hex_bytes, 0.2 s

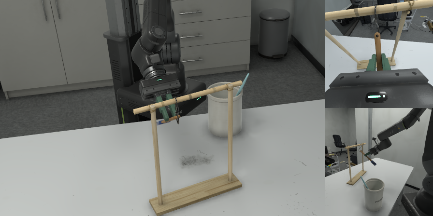R -29 679 1080, 28 56 -78, -94 0 -34, 15. Camera 1677, -4 52 86, 100 8 0

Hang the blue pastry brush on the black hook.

7D97FC83F80487F806FFF
